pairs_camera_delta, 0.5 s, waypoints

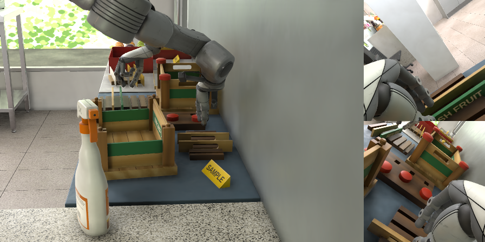R 63 -7 1408, -1 92 39, -5 -39 92, 13, tips 16 36 134, 25 65 135, 6 65 135, -11 44 71. L -194 -138 1753, -17 94 29, 97 12 19, 13, tips 16 -36 134, 25 -65 136, 7 -65 135, -11 -44 71. Base. Camera 1336, 1 -94 -33

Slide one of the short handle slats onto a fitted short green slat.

R: position x=+0 y=+0 z=+0 rotation rx=+0.1 ry=+0.0 rz=+0.0 grip=-1 thumb thumb_x=+0 thumb_y=+1 thumb_z=+1 middle middle_x=+0 middle_y=+0 middle_z=+0 ring ring_x=+0 ring_y=+0 ring_z=+0 | L: position x=+2 y=+4 z=+27 rotation rx=+0.3 ry=+0.4 rz=+0.3 grip=+1 thumb thumb_x=+0 thumb_y=+1 thumb_z=+0 index index_x=+0 index_y=+0 index_z=+0 middle middle_x=+0 middle_y=+0 middle_z=+0 ring ring_x=+0 ring_y=+0 ring_z=+0 | base forward=+0 left=+0 turn_left=+0.0
